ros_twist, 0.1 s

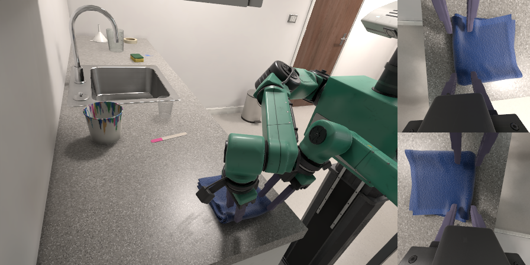R 472 39 45, -23 -16 -96, -5 99 -15, 30. L 366 34 45, 25 -16 -96, 5 -98 18, 30. Camera 749 336 507, -38 -75 -54, -92 37 12

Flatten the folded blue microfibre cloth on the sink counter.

right_twist: {linear: {x: -0.002, y: -0.011, z: 0.094}, angular: {x: -0.01, y: 0.00, z: -0.08}}
right_gripper: {position: 0.030}
left_twist: {linear: {x: -0.002, y: 0.001, z: 0.099}, angular: {x: 0.00, y: 0.00, z: 0.00}}
left_gripper: {position: 0.030}
